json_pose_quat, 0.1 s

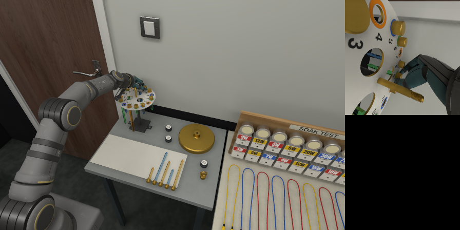R 749 -21 210, 40 -64 -65, 84 54 -1, 3, tips 13 28 104, 13 53 104, 5 34 53. Base. Camera -36 -402 847, 69 21 -69, 30 -95 1
{"arm": {"position": [0.749, -0.021, 0.210], "rotation": [0.363, 0.434, 0.798, -0.205], "gripper": 0.003, "thumb": [0.013, 0.028, 0.104], "index": [0.013, 0.053, 0.104], "middle": [0.005, 0.034, 0.053]}, "base": [0.000, 0.000, 0.000]}

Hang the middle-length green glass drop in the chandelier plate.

{"arm": {"gripper": 0.000, "thumb": [0.013, 0.030, 0.103], "index": [0.014, 0.050, 0.104]}}
